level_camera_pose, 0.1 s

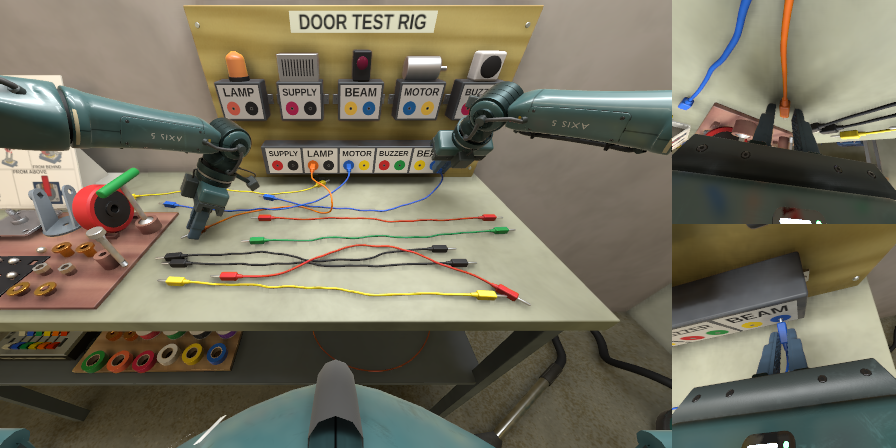R 270 265 546, 0 81 59, 100 0 0, 11. L -304 320 368, -50 81 -29, 50 0 -87, 24. Base. Head 0 40. Camera 336, 0 64 77, 100 0 0
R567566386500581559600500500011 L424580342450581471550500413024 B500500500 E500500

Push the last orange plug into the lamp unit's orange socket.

R567567389500580560600500500000 L425580343450582471550500413024
